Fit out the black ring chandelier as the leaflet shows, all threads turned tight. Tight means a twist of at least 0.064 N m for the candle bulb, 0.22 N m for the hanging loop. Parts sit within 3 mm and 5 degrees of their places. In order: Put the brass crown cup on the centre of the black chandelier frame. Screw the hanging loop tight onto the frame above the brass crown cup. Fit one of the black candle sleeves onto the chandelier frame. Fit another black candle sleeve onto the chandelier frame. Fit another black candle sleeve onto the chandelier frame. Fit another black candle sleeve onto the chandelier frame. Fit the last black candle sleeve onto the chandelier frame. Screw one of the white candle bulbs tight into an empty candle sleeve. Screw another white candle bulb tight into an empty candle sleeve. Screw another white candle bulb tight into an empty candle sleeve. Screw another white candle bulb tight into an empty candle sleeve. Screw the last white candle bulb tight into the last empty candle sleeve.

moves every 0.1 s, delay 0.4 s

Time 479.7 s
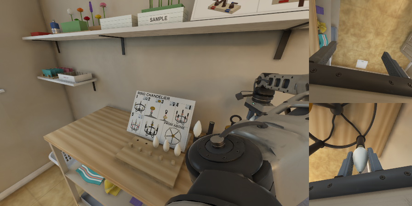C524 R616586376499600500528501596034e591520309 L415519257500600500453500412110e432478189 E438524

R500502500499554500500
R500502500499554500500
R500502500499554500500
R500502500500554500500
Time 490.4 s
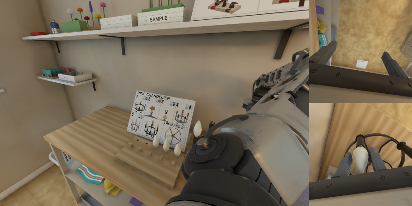C524 R616587375499600500539500408043e586511313 L415519257500600500453500412110e432478189 E438524

R500500500501446501500
R500500500501447501500
R500500500500447500500
R500500500500446500500
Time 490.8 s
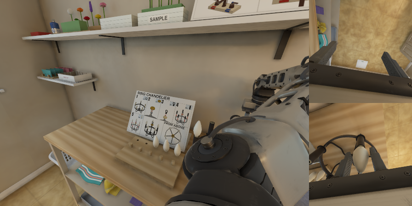C524 R616587375500600499594500467043e589515311 L415519257500600500453500412110e432478189 E438524

R500500501501447500500
R500500500501456500500
R500500500500468500487
R500500500500483500500
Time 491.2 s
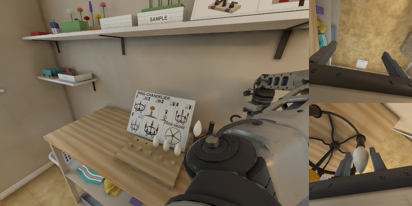C524 R616587375499600499588501547043e591518309 L415518257500600500453500412110e432478189 E438524

R500500500500494500500
hold
hold
hold
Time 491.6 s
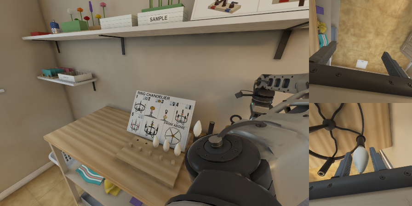C524 R616587375500600500547500588034e592520308 L415518257500600500453500412110e432478189 E438524

R499501500500513500500
R499501500499528500500
R499501500499540500500
R499501500500549500500e498495501
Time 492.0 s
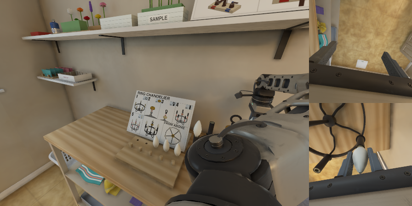C524 R616587375500600500545500589034e592520308 L415518257500600500453500412110e432478189 E438524

R499501500500553500500
R499501500499554500500
R499501500499554500500
R499501500499554500500
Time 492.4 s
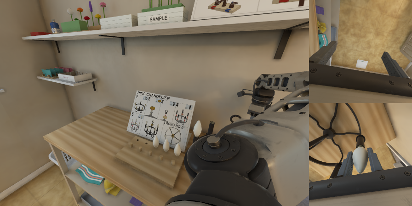C524 R616587375500600500587500550034e591518309 L415518257500600500453500412110e432478189 E438524

R499501500500554500500
R499501500500554500500e496494503
R499501500499554500500
R499501500499554500500
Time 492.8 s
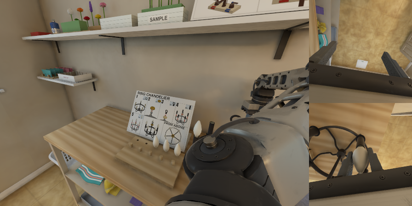C524 R616587375499600500595500470034e588514311 L415519257500600500453500412110e432478189 E438524

R499501500499554500500
R499501500499553500500
R499501500499553500500
R499501499499554500500
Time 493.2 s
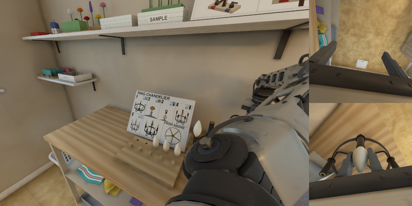C524 R616587375499600500542500409034e586511313 L415518257500600500453500412110e432478189 E438524

R499501499499554500500e494495508
R499501499498554500500
R499501500499554500500
R499501500499554500500
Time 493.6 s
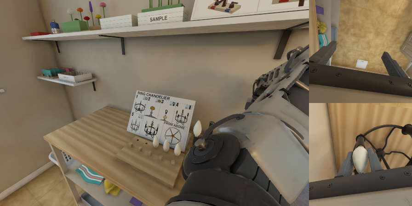C524 R616587375499600501462500407034e582507317 L415518257500600500453500412110e432478189 E438524

R499501500499554501500
R499501499499552501500
R499501500499543500500
R499501500499532500500
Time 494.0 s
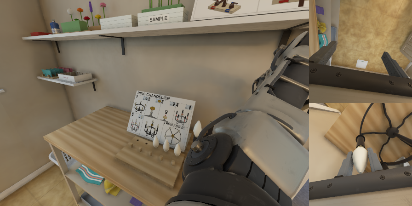C524 R616588375500600500406500466034e578505321 L415519257500600500453500412110e432478189 E438524

R499501500500518500500
hold
hold
R500500500500500500500
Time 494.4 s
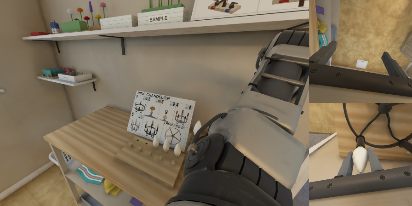C524 R616588375500600500405500531034e574504325 L415519257500600500453500412110e432478189 E438524

hold
hold
hold
R500500500500499500510
hold
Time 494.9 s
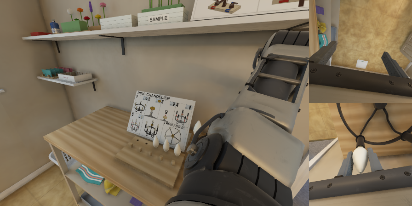C524 R616588375500600500407500536034e573504325 L415519257500600500453500412110e432478189 E438524

R500500500500500500500
hold
R500500500500499500500
R500500500500489500500
R500500500500475500500
R500500500500461500500
R500500500500450501500
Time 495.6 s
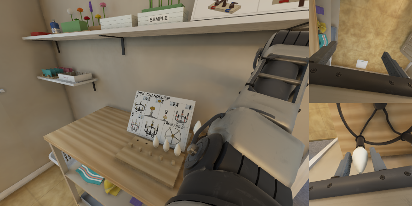C524 R616588375500600500406500535044e573504325 L415519257500600500453500412110e432478189 E438524

R500500500500444501500
R500500500501443500500
R500500500501443500500e512505488
R500500500501443500500
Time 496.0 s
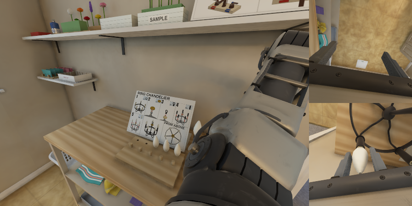C524 R616588375499600499402499480044e576505322 L415519257500600500453500412110e432478189 E438524

R500500500501443500500
R500500500500443500500
R500500500500444500500
R500500500500444500500
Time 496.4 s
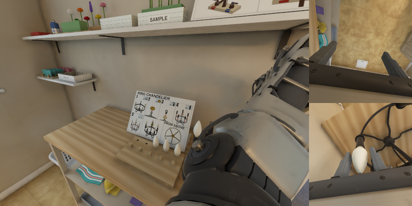C524 R616588375499600500453500412044e581507317 L415519257500600500453500412110e432478189 E438524

R500500500500443500500
R500500500501443501500e510511491
R500500500501443501500
R500500500501443500500
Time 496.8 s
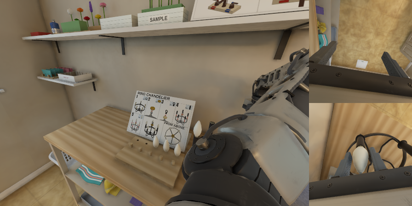C524 R616588375499600499537499407044e585510314 L415519257500600500453500412110e432478189 E438524

R500500500500443500500
R500500500500443500500
R500501500501443500500
R500500500501443500500
